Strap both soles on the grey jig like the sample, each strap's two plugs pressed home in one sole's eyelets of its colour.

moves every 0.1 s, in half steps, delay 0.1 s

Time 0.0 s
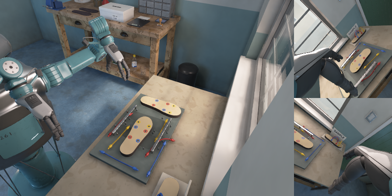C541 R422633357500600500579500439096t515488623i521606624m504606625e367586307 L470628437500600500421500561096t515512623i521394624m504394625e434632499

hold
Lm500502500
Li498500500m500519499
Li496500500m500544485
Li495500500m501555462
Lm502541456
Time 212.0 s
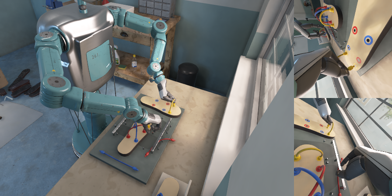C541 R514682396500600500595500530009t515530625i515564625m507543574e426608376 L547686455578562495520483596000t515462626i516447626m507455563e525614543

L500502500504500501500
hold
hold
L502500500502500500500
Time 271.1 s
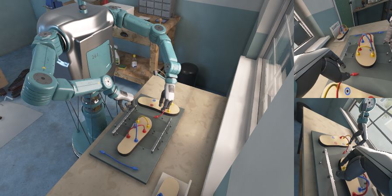C541 R481680430500600500598500522009t515529624i516564626m506544574e416602372 L528682437469595496479498598009t515471625i515436625m506457574e521616531

L499526490498532484500
L497522494
L498514500
L500506502
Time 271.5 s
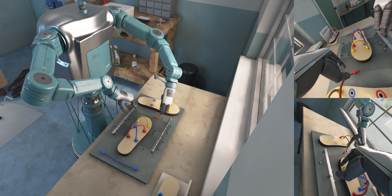C541 R481680430500600500598500522009t515529624i516564626m506544574e416602372 L528687435477597500497500600009t515471625i515436625m506457574e518621524

hold
hold
hold
L498518500500500502500
L496536499501500504500
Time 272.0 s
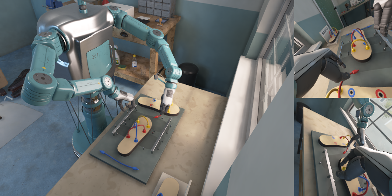C541 R481680430500600500598500522009t515529624i516564626m506544574e416602372 L529688435477597499497500600009t515471625i515436625m506457574e517622524

L492542499
L492536499
L494528501
L496518499
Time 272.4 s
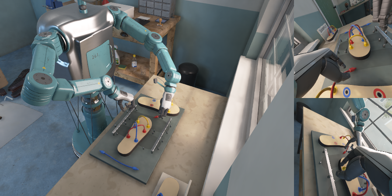C541 R481680430500600500598500522009t515529624i516564626m506544574e416602372 L527695435476597500497500600009t515471625i515436625m506457574e515626522

L498508498
hold
hold
L500502500t500497500i500503500
L500502500t500494500i500505500
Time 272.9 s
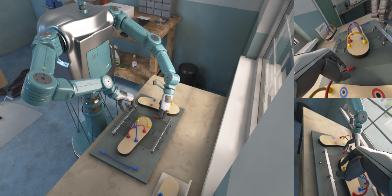C541 R481680430500600500598500522009t515529624i516564626m506544574e416602372 L527697435476597500497500600009t515471625i515436625m506457574e514628522

L500502500i500505500
Lt500495500i501505500
Lt500495500i501505500
Lt500495500i501505500
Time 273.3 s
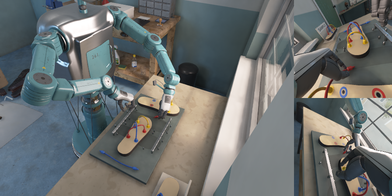C541 R481680430500600500598500522009t515529624i516564626m506544574e416602372 L527698435476597500497500600000t515464625i516442626m506457574e514628522

Lt500495500i500506500
Lt500494499i501506499
Lt500492499i501508498
Lt500494499i501505499
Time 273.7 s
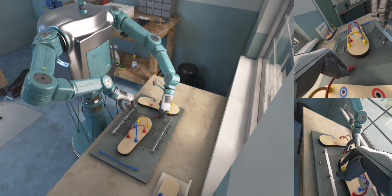C541 R481680430500600500598500522009t515529624i516564626m506544574e416602372 L527698435476597500497500600000t515462625i516445626m506457574e514628522

Lt500491497i501509497m501500499
Lt501490497i502510497m501500497
Lt500491497i501509497
L500494502500502498500m500500497e507490505
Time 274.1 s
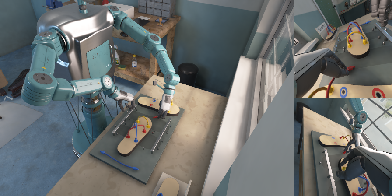C541 R481680430500600500598500522009t515529624i516564626m506544574e416602372 L527698435476597500497500600000t515462626i516446626m507457572e514628522

L499482504499504494500t500491497m500500497e516480514
L495470511498508488500m500500497e526468527
L489460522499514480500m500500497e531458540
L487458528499518474500t500490497m500499498e532452544
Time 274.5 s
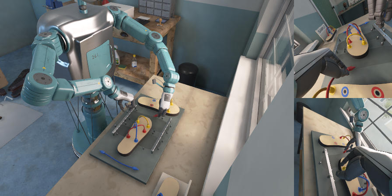C541 R481680430500600500598500522009t515529624i516564626m506544574e416602372 L526694437482598500502500600000t515462625i516446626m507457569e519622527

L485462528496518470500t501489497i502510497m500499498e527450541
L487472526494518469500e522454531
L487480524494518469500
L487488522494518470500
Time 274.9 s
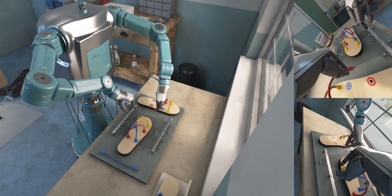C541 R481680430500600500598500522009t515529624i516564626m506544574e416602372 L524686442504600498515501599000t516462626i517446626m507456566e523612534

L485492522492518471500
L485494522492516469500
L485496522490516469500t500490497i501508497
L486496520490516469500
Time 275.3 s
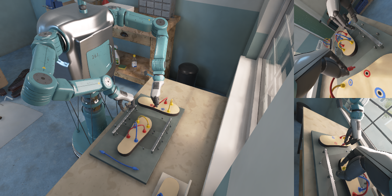C541 R481680430500600500598500522009t515529624i516564626m506544574e416602372 L522685447526596491527502596000t516462626i517446626m507456566e525610541

L486496520488516469500
L486496520486514468500
L486498520486514468500m500500501
L486500520486512470500
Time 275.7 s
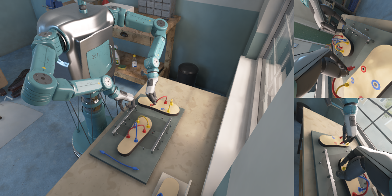C541 R481680430500600500598500522009t515529624i516564626m506544574e416602372 L519683451545587479538503592000t515461625i516445626m507456566e524617549

L484502520484510468500
L484504520484508468500
L484506520484504468500
L486510516482502468500
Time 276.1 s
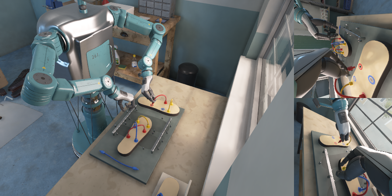C541 R481680430500600500598500522009t515529624i516564626m506544574e416602372 L517683454561572466545504589000t515461625i516445626m507456567e521628558

L485512512482500470500e471556526
L489512509487500475500
L493508505492500481500
L496506502495500489500
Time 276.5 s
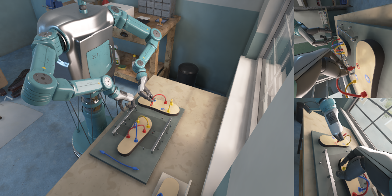C541 R481680430500600500598500522009t515529624i516564626m506544574e416602372 L515685457573555460546504589000t515461625i516445626m507456567e516637562

hold
hold
hold
L502502500501500506500
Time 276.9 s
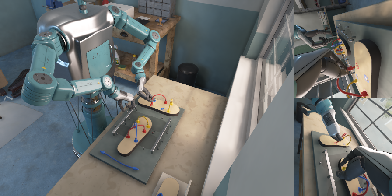C541 R481680430500600500598500522009t515529624i516564626m506544574e416602372 L515685457575552459546504589000t515461625i516445626m507456567e515638562

L502504500503500510500
L502506500503500510500
L502506498
L502502500501500504500
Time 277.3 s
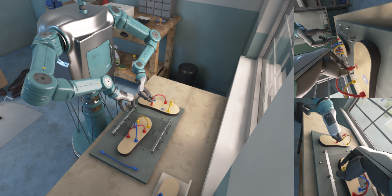C541 R481680430500600500598500522009t515529624i516564626m506544574e416602372 L515686457572556460546505589000t515461625i516445626m507456567e515637562

hold
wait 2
L498500500
hold
hold
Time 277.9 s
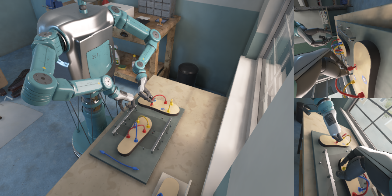C541 R481680430500600500598500522009t515529624i516564626m506544574e416602372 L515687457571558460545506589000t515461625i516445626m507456567e516637562

L500498500
hold
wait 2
L500502502
L500504502
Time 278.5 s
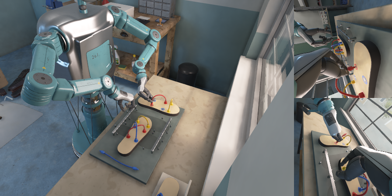C541 R481680430500600500598500522009t515529624i516564626m506544574e416602372 L515686457571558460545506589000t515461625i516445626m507456567e516637562

L500506500
L500508500
L500508500
L500508500
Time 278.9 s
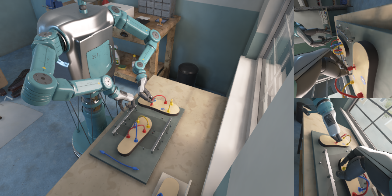C541 R481680430500600500598500522009t515529624i516564626m506544574e416602372 L515688457571557460545506589000t515461625i516445626m507456567e515637562

hold
Lt500490497i501510497m500500499
Li502511497
L498504502
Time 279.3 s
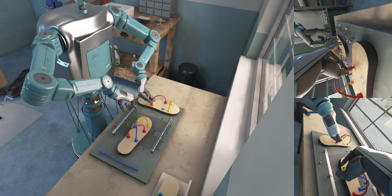C541 R481680430500600500598500522009t515529624i516564626m506544574e416602372 L515688457571557460545506589000t515461625i516446626m507456566e515638562

Lt501489497
L500504502503500508500m500500501
L502504500511500521500
L504506499518500530500m500501502
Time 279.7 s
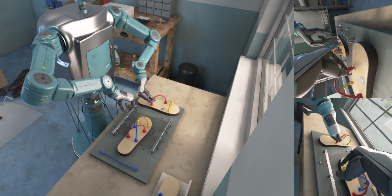C541 R481680430500600500598500522009t515529624i516564626m506544574e416602372 L515688457569560460545507589000t515462626i517446626m507456567e515637562

L504506499520500534500
L504510499521500536500
L506510499521500536500m500500501e528436466
L506514501523500535500e525432460
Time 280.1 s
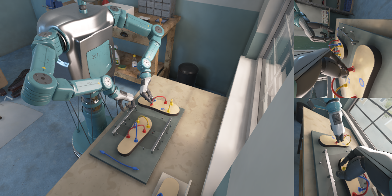C541 R481680430500600500598500522009t515529624i516564626m506544574e416602372 L515689456551581470544505589000t515462626i517446626m507457568e522624556

L506516501523500535500e521430457
L506520503518498528500e513448462
L505524505
L501526508
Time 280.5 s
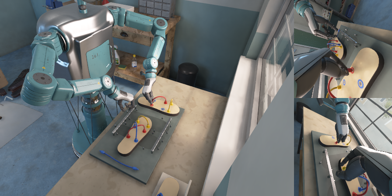C541 R481680430500600500598500522009t515529624i516564626m506544574e416602372 L515689456536591478543504590000t514462626i517446626m507456569e525613550

L501526508
hold
hold
L501512504
L500506502
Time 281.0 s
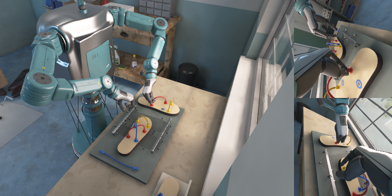C541 R481680430500600500598500522009t515529624i516564626m506544574e416602372 L515690456536591479543504590000t514462626i517446626m507456569e525613550

L500504500
L500502500502500502500
hold
hold
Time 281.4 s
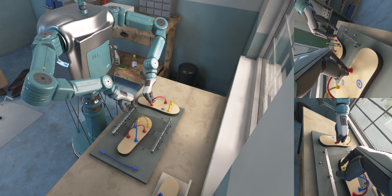C541 R481680430500600500598500522009t515529624i516564626m506544574e416602372 L515690456535592480543503590000t514462626i517446626m507456569e526612549

hold
Le495520511
Le491542521
Le487554526
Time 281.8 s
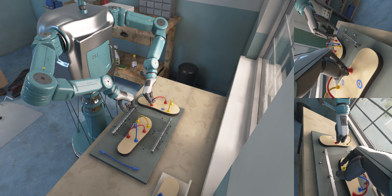C541 R481680430500600500598500522009t515529624i516564626m506544574e416602372 L515690456535592480543503590000t514462626i517446626m507456569e525614550

Le483558524
Le479560523
Le475562521
L498502500e472562518
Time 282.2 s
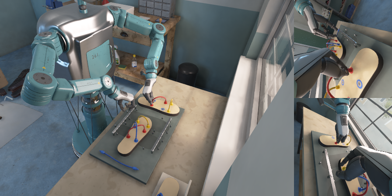C541 R481680430500600500598500522009t515529624i516564626m506544574e416602372 L515690456535592480543503590000t514462626i517446626m507456569e521628556

Le470562514
Le465562511
Le461562507
R497500492500496500500t500497500i499503500 Lt501491497i500508497m500500501e468548504
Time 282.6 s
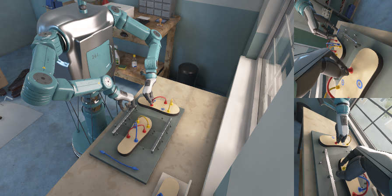C541 R481680430500600500598500522009t515529624i516564626m506544574e416602372 L515690456535592480543503590000t514462626i517446626m507456569e514640558

R489502479500490500500 Lt501499498i499501499m500500503
R478502456500480500500t500498500 L496498502t501506499i498492500m500500505
R468504438500470502500e434474488 L495488505t502507499i499489500
R467502432500468502500i500501500e432474491 L493474507500502500500t501506499i499488498
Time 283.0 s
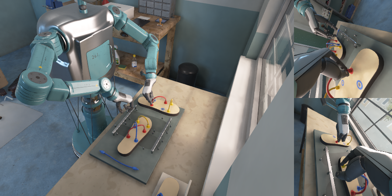C541 R479680425500600500596500529013t515527624i515566626m506544574e411599371 L515690456535592480543503590000t514465625i516446626m507457572e512643558

R472502439500470500500e449472494 L493468509502502502500i499494499
R475502447500474500500e474460499 L493466509502504504500t500501500i500498500
R475502447500476500500e478464501 L497466510503506506500
R477500446498476500500e468490500 L514464514505514507500
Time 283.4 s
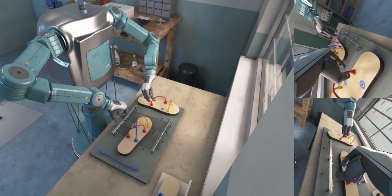C541 R472681411500600500586500551013t515527624i515567626m506544574e399591369 L513683458533592480545503589009t515471624i515436625m507456574e514639560

R475502447498474500500e458520499 L531464520507522509500
R475504449500474500500e454534500 L541464523507526511500
R470504441500470500500e452540502 L548462528505532507500
R462502426500462502500e458536503 L563454536500542498500
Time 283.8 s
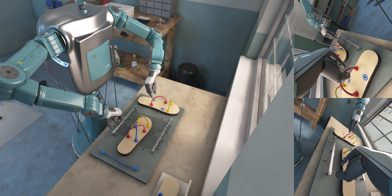C541 R468681401500600500578500563013t515527624i515567626m506544574e392595369 L518676462525595480556502583009t515470624i515436626m507456574e518633561

R457502413500456502500 L563454538488542485500
R456504407500454500500 L546466530474526473500
R461510418500460498500 L527482521470510472500
R473524443500472500500 L512490513475502479500
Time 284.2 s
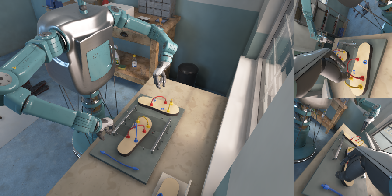C541 R459682384500600500557500582013t515527624i515567626m506544574e387601370 L530668468528590467575501566009t515470624i515436626m507456574e519628567

R486532468498484500500 L507496507484500486500
R494530487
R498518496 L500500500
R500508500
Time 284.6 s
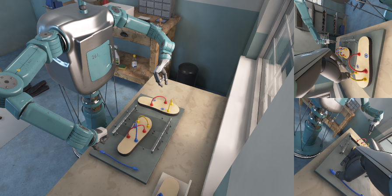C541 R455687376500600500545500589013t515527624i515567626m506544574e390603370 L532666470537582456576501565009t515470624i516436626m507456574e517629574

hold
hold
hold
R502520500502500502500
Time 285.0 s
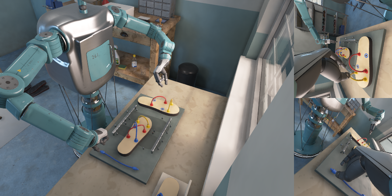C541 R456688376500600500545500589013t515527624i515567626m506544574e390603370 L532666470537582456576501565009t515470624i516436626m507456574e517629574

R504538499502502504500
R502546500
R500542500
R500530500
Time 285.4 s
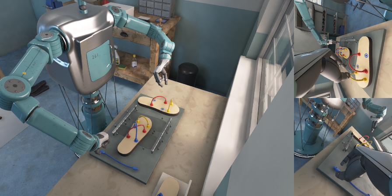C541 R456696376498600501546500589013t515527624i515567626m506544574e394607370 L532666470537582456576501565009t515470624i515436626m507456574e517629573

R500518500
R500508500
hold
hold
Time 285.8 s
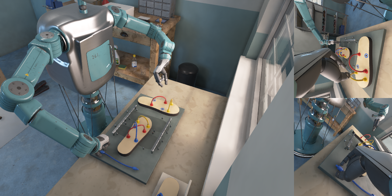C541 R456699376499600501546500589013t515527624i515567626m506544574e395608370 L532666470537582456576501565009t515470624i516436626m507456574e517629573

R500502500t500505500i500495500
R500504500
Ri500494500
Rt500504500i501493499
Ri501493499
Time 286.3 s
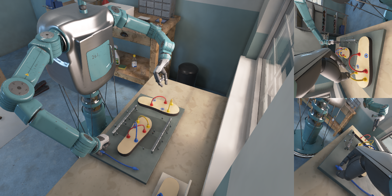C541 R456698376499600501546500589007t515532624i515564626m506544574e395608370 L532666470537582456576501565009t515470624i516436626m507456574e517629574

Rt500504500i501492499
R498504496t500504500
Rt500504500i501493499
Rt500499500i501496499
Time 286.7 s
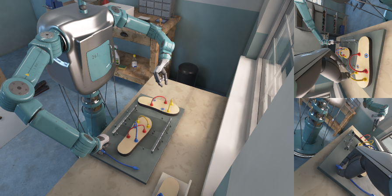C541 R456698376499600501546499589002t515535624i516561626m506544574e395608370 L532666470537582456576501565009t515470624i516436626m507456574e517629573

Rt500503499i501492498m500500499
Rt501507497i502488496m500500497
Ri501489497
Rt500508498m500500497
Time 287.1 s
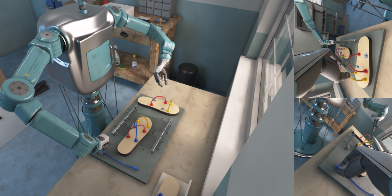C541 R456699376499600501546500589000t515536624i516559626m506544572e395608370 L532666470537582456576501565009t515470624i516436626m507456574e517629573

Rm500500497
Rt501508498m500500497
Rm500500497
hold
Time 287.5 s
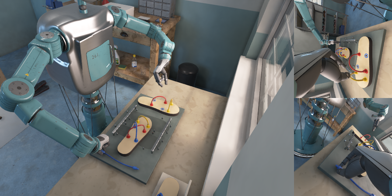C541 R456698376499600501546500589000t515536624i516559626m506544568e395608370 L532666470537582456576501565009t515470624i515436626m507456574e517629573

Rm500500497
hold
R498498498m500500497
R498492498
R500482498m500501498
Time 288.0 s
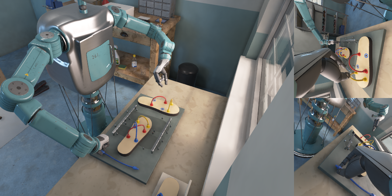C541 R456698376499600501546500589000t515536624i516558626m506544565e395608370 L532666470537582456576501565009t515470624i516436626m507456574e517629573

R502470500
R502460500
R502450498500498500500
R507428495500496500500
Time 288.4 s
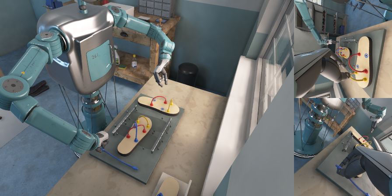C541 R456692376499600501546500589001t515536624i516558626m506545563e393606370 L532666470537582456576501565009t515470624i516436626m507456574e517629573

R511412493500494500500e488466500
R513414494500494500500
R513428494500494502500
R515444492502494502500
